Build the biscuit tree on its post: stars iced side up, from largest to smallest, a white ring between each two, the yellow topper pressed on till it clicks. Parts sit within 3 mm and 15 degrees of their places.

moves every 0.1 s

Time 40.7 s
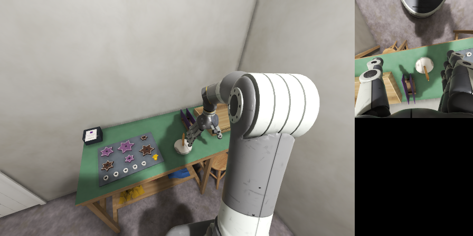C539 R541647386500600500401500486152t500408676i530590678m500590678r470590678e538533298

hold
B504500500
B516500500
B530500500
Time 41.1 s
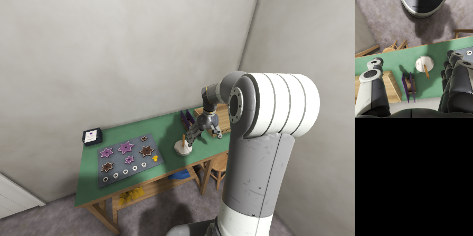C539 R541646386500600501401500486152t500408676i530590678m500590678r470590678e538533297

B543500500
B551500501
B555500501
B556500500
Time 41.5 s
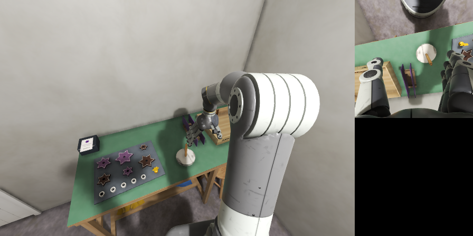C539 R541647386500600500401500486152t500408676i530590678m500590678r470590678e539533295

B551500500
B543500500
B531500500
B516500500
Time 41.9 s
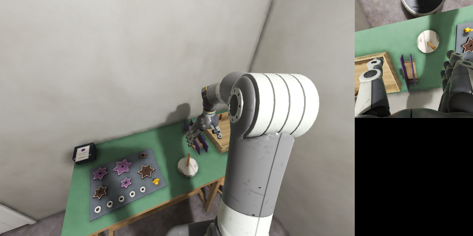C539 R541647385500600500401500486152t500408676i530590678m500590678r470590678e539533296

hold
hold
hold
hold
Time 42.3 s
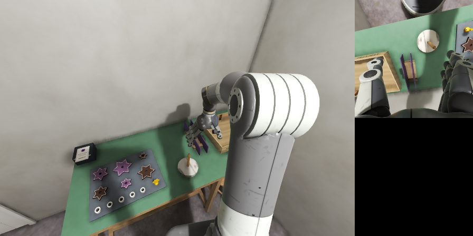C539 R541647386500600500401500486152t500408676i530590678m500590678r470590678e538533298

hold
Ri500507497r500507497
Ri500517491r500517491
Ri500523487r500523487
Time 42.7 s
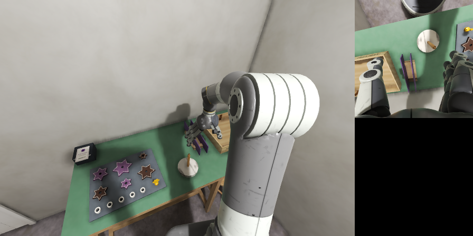C539 R541647386500600500401500486152t500408676i530600674m500590678r470600674e538533298

Ri500522486r500522486
Ri500516489r500516489
Ri500511492r500511492
Ri500507495r500507495
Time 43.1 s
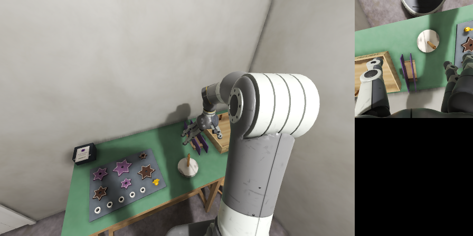C539 R541647386500600500401500486152t500407676i530620660m500590678r470620660e538533298

Ri500505496r500505496
R496501500t500505500i500503497m500495500r500503497
R481507499500501500500t500512500m500488500
R465513498500502500500
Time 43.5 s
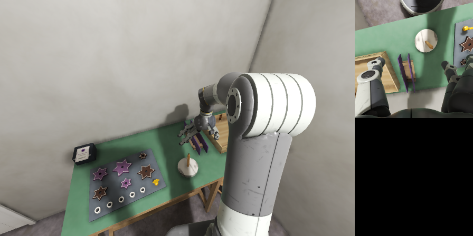C539 R535649386500600500401500487143t500415677i530624657m500582679r470624657e537533298

R454516497500502500500t500510499m500490499
R450518497500502500500t500508499m500490499
R449519496500503500500t500507500m500489500
R449519496500503500500t500507500m500488500
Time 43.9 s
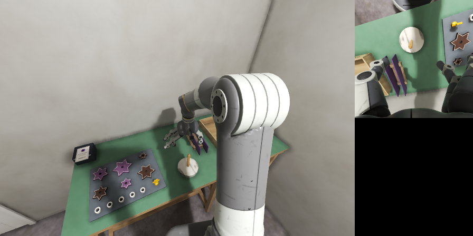C539 R513657384501600500400500491121t500424676i530624656m500569678r470624656e532535302

R449519496500502500500t500507500m500487500
R449518497501502501500t500507500m500488500
R449518497501502501500t500508500m500488500
R449518496500503501500t500508500m500488500
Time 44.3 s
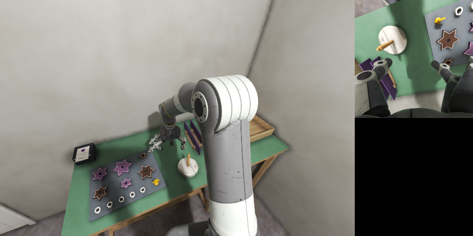C539 R493664383501600500400501495102t500431676i530624656m500556678r470624656e524538309

R448519497500503501500t500509500m500488500
R449519497500502501500t500509500m500495500
R449518497501502501500t500510500m500495500
R449518497501502500500t500510500
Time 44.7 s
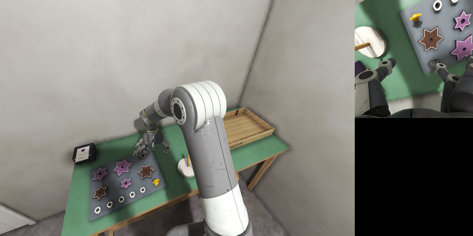C539 R467674382500600500400500500080t500442676i530624656m500546678r470625656e513545316

R449518497501502500500t500510500
R449519497500503501500t500509500m500499500
R449519497500503501500t500502499i500499501m500494499r500499501
R450519497501502501500t500509499i500497503m500482497r500497503
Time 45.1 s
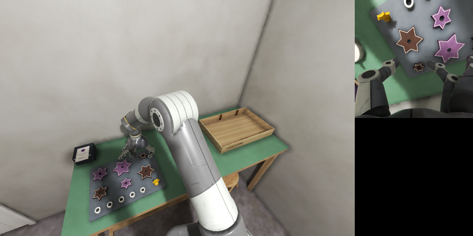C539 R447681380501600499400501504070t500450676i530624657m500544678r470624657e500554321

R449518496501502501500t500503500i500500501m500497500r500500501
R449518496501502501500t500503500m500506501
R449519497501502501500
R452520497500503501500
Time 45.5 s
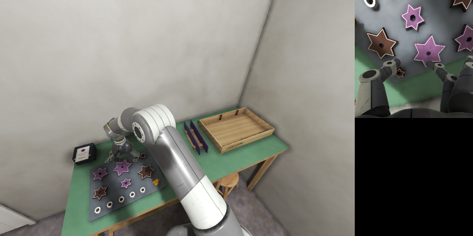C539 R422691379501600499400501508066t500453676i530625657m500543678r470625657e486567324

R461521498m500502500
R473519499501501501500
R487510500
hold
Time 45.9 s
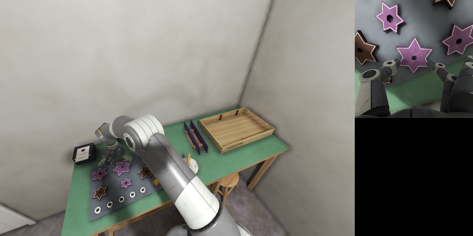C539 R412697378501600500400501510067t500453676i530624657m500544678r470624657e477577325

hold
R501500500
R500502500
R498509501
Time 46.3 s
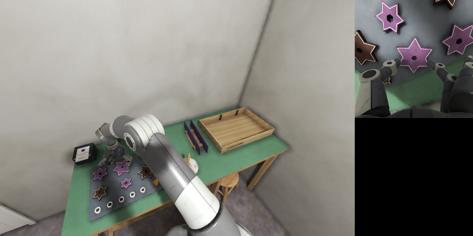C539 R411698378500600500400500509067t500453676i530624657m500544678r470624657e477577325

R497515502500499500500
R498517501
R499513500t500505500m500495500
R500507500
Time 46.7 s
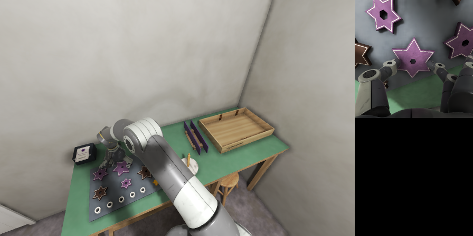C539 R411705379500600500400500509064t500455676i530624657m500543678r470624657e475581327

R500503500t500505500m500495500
Rt500505500m500501500
Rm500501500
Rt500505500
Rt500505500
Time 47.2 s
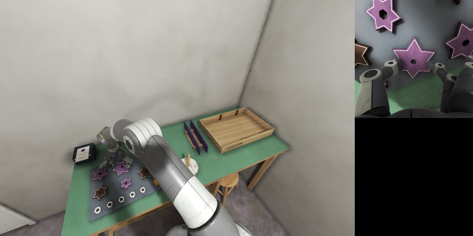C539 R411705379500600500400500509063t500457676i530624657m500544678r470624657e475582327

Rt500505500
Rt500505500
Rt500502500m500498500
Rt500507499i500498501m500489499r500498501
Rt500512497i500494505m500481496r500494505
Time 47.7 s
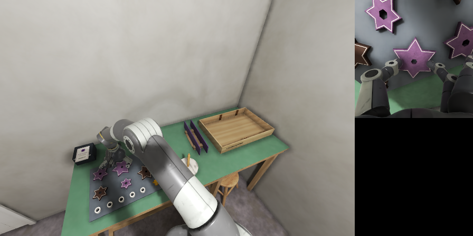C539 R411705379500600500400500509062t500458676i530624658m500544678r470624658e475582327

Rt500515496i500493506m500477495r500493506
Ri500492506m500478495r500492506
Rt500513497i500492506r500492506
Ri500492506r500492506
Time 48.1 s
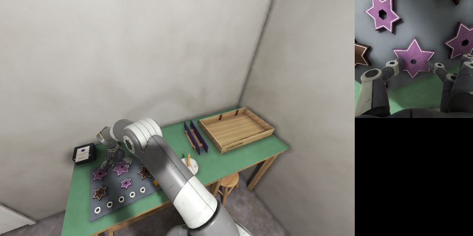C539 R410704379500600500400500509057t500461675i530614666m500542678r470614666e475582327

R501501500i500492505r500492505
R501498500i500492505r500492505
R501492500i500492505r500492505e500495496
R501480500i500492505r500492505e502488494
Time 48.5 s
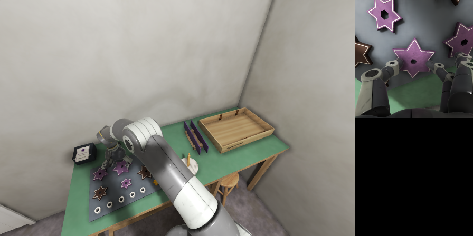C539 R411702379500600500400500509057t500461675i530605672m500542678r470605672e475580326

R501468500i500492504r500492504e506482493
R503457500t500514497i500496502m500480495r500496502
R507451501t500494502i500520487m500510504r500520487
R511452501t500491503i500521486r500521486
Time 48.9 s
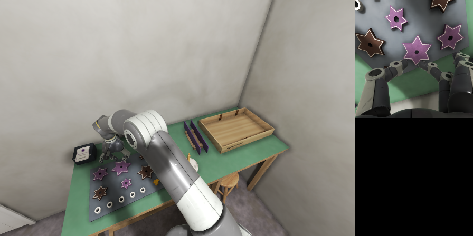C539 R413683379500600501400500508031t500471674i530609669m500525676r470609669e480570322

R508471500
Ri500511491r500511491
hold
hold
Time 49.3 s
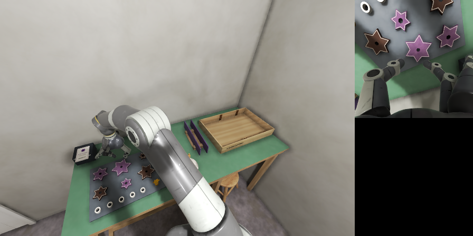C539 R414678379500600500400500509047t500464676i530624657m500534678r470624657e482566321

hold
R497511500t500497500m500502500
R492524500t500490500m500509500
R489532499500499500500
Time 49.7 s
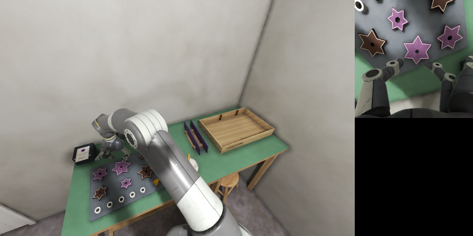C539 R412685379500600500400500508055t500460676i530625657m500538678r470625657e480570322

R490534499
R492530499
R495522500
R498511500
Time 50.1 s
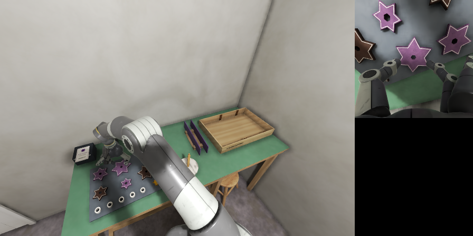C539 R409697379501600500400501508065t500455676i530625657m500543678r470625657e476578325

hold
hold
hold
R500508501
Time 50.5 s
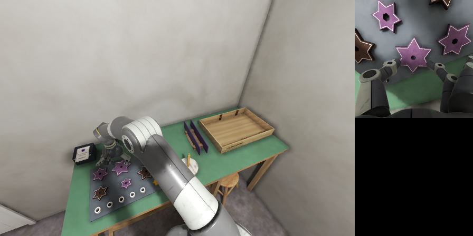C539 R409697379500600500400500508065t500454676i530625657m500543678r470625657e475579325

R500516501
R500518500
R500514500t500504500m500496500
R500508500t500505500m500495500
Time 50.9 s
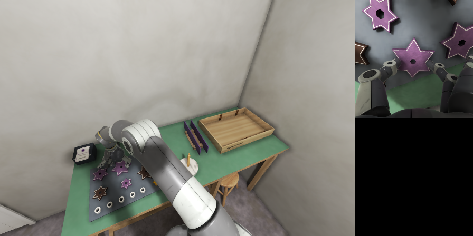C539 R409705379500600500400500508063t500455676i530625657m500542678r470625657e474583326

R500503500m500495500
Rt500505500m500495500
Rt500505500m500495500
Rt500505500
Rt500505500m500494500
R501502500t500505500
Rt500505499i500498502m500491498r500498502
R501502500t500510498i500494505m500483496r500494505
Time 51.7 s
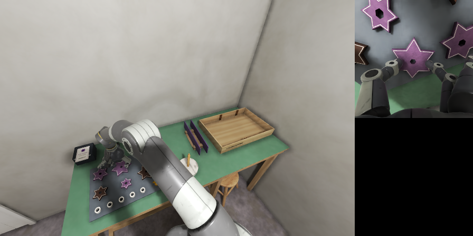C539 R409704379500600500400500508057t500459676i530624658m500540679r470624658e474583327

R501498500t500514497i500493506m500477494r500493506
R501493500i500492506r500492506
R501481500i500492506r500492506
R501469500i500492506r500492506
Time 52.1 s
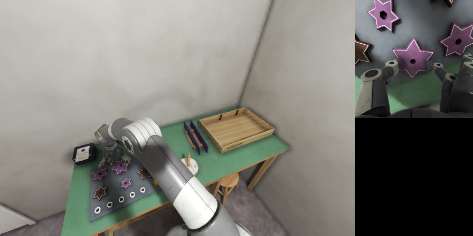C539 R409699379500600500400500508057t500459676i530614665m500540679r470614665e475580326

R503458500i500492505r500492505
R506450500i500492505r500492505
R512448501i500492505r500492505
R518450502i500492505r500492505
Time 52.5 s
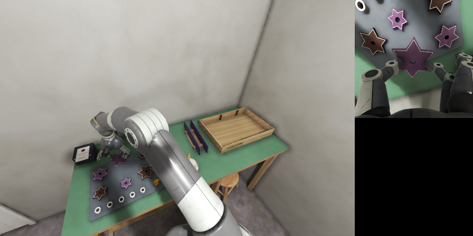C539 R413677379499600501400499508057t500459676i530605671m500540679r470605671e481569322

R526454503i500492505r500492505
R534459503
R542469504
R548480505
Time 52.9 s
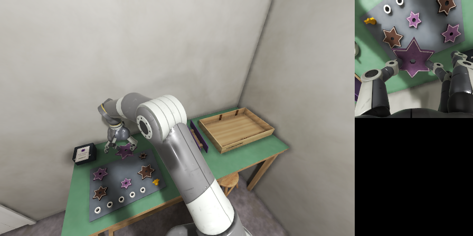C539 R429661381499600501400499508057t500459676i530599675m500540679r470599675e492555317

R552490506
R554497506
R554501506
R553502506
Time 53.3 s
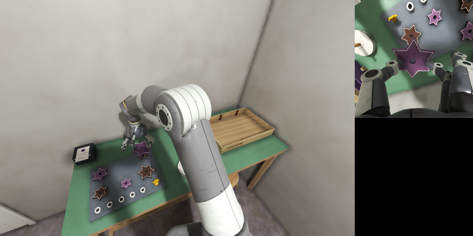C539 R452660383499600500400499508057t500459676i530598675m500540679r470598675e505546314

R553502506
R554501505
R554501505
R553502506
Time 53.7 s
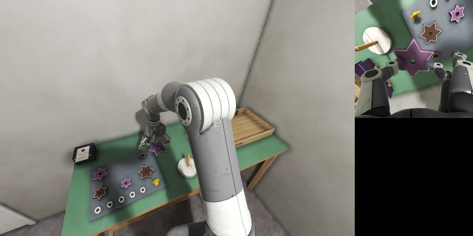C539 R476661386500600500400499508057t500459676i530598675m500540679r470598675e516541311

R553502506
R553502506
R553501505
R552501505
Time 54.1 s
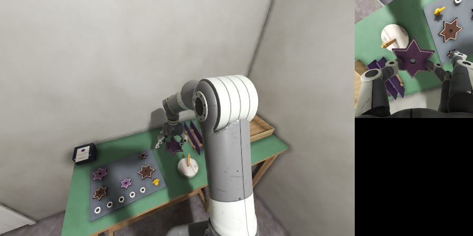C539 R497662388500600500400500508057t500459676i530598675m500540679r470598675e525539309

R545501505
R535502504
R518501502
R505500500
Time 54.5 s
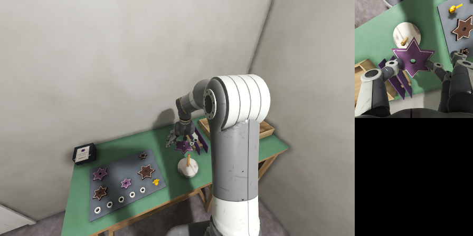C539 R512662389499600500400499508057t500459676i530598675m500540679r470598675e530538309

hold
hold
R508503490500505500500
R515506479500510500500
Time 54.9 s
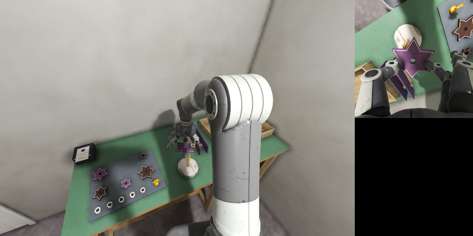C539 R515664386500600500401500513057t500459676i530598675m500540679r470598675e530537308

R517505476500511500500
R515505479500510500500
R509508488500507500500
R503509496
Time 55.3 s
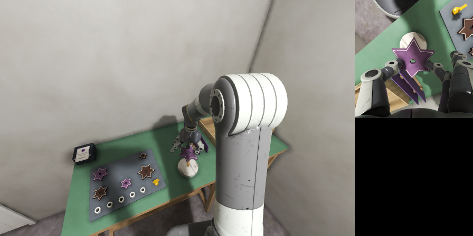C539 R520667379500600501403500525057t500459676i530598675m500540679r470598675e531535303

R500510500
R500510500e495503506
R500509500
R500508500
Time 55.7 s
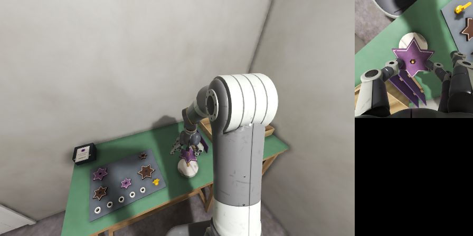C539 R520671379500600500403500525057t500459676i530598675m500540679r470598675e530536305

R500505500
hold
hold
hold
R500516500
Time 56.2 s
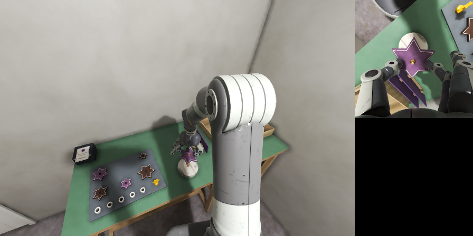C539 R519672379500600500403500525057t500459676i530598675m500540679r470598675e530536306

R500533500
R500542501
R501543500
R500539500
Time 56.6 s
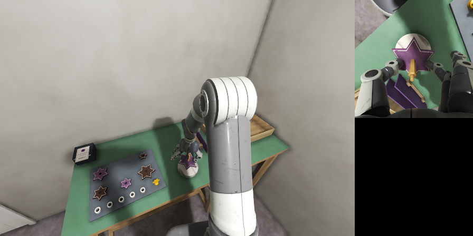C539 R520689379500600500403500525057t500459676i530598675m500540679r470598675e529543317

R500534500
R500523500
R500512500i500501499r500501499
R500505500t500509498i500507495m500484496r500507495
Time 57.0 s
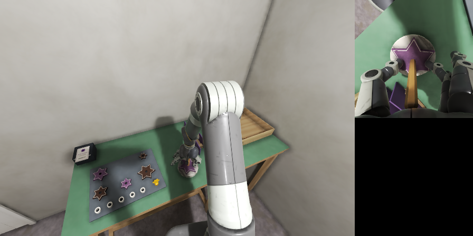C539 R520700379500600500403500525057t500459676i530598675m500540679r470598675e528548325

Rt500501499i500518488m500496498r500518488
Rt500495500i500519488m500504500r500519488
Rt500494500i500519487m500505500r500519487
Rt500494500i500512490m500506500r500512490
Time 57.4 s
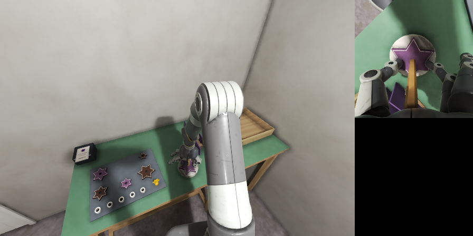C539 R520700379500600500403500525061t500457676i530618663m500542678r470618663e528548325

Rt500495500m500503500
R500498499t500498500
R500483499i500505496r500505496
R500466500t500501500i500505496r500505496
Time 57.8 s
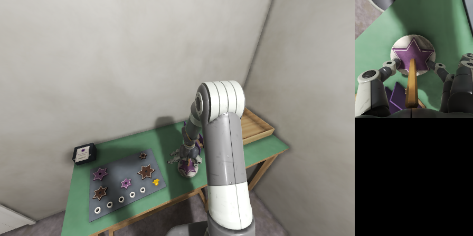C539 R520697379500600500403500525068t500453676i530620661m500545678r470620661e528547322

R500454500
R499450499
R495450498
R489454494t500504500m500496500
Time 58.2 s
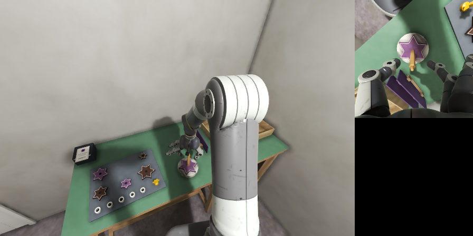C539 R519676378500600501403499525068t500453676i530625657m500545678r470625657e530537308

R474472487t500512500m500488500
R460492480t500512500m500488500
R454505476t500512500m500488500
R454510475t500502500m500497500
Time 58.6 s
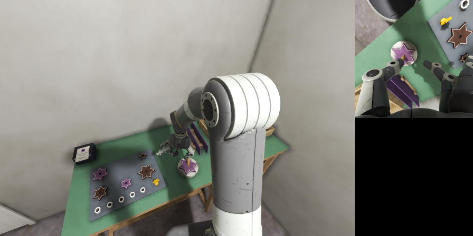C539 R504669371500600501403500525046t500464676i530625657m500533678r470625657e527534300

R455511475t500506499i500498502m500491498r500498502
R455511476t500502500i500500499m500499500r500500499
R454511476t500506499i500499501m500492498r500499501
R455511475t500502501i500501499m500500501r500501499
